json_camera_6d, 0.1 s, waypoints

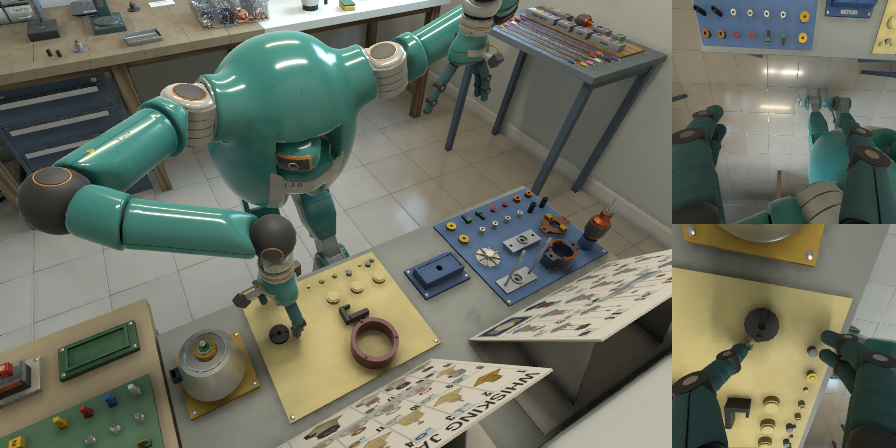R -107 176 771, -5 66 75, -64 -60 49, 80, tips 0 -50 146, 12 48 147, -12 48 147. L 268 -277 872, -1 69 73, -89 32 -32, 126, tips 0 75 145, 12 -74 147, -12 -74 147. Base. Camera 709, 1 -69 -72
{"right": {"position": [-0.107, 0.176, 0.771], "rotation": [-0.770, 0.456, -0.447, -0.637, -0.599, 0.486], "gripper": 0.080, "thumb": [0.000, -0.050, 0.146], "index": [0.012, 0.048, 0.147], "middle": [-0.012, 0.048, 0.147]}, "left": {"position": [0.268, -0.277, 0.872], "rotation": [0.457, 0.650, -0.608, -0.890, 0.323, -0.323], "gripper": 0.126, "thumb": [0.000, 0.075, 0.145], "index": [0.012, -0.074, 0.147], "middle": [-0.012, -0.074, 0.147]}, "base": [0.000, 0.000, 0.000]}

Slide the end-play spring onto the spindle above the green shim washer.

{"right": {"position": [-0.104, 0.178, 0.769], "rotation": [-0.769, 0.456, -0.447, -0.637, -0.601, 0.483], "gripper": 0.080, "thumb": [0.000, -0.048, 0.146], "index": [0.012, 0.047, 0.147], "middle": [-0.012, 0.047, 0.147]}, "left": {"position": [0.267, -0.277, 0.871], "rotation": [0.456, 0.647, -0.611, -0.890, 0.323, -0.323], "gripper": 0.126, "thumb": [0.000, 0.075, 0.145], "index": [0.012, -0.074, 0.147], "middle": [-0.012, -0.074, 0.147]}, "base": [0.000, 0.000, 0.000]}
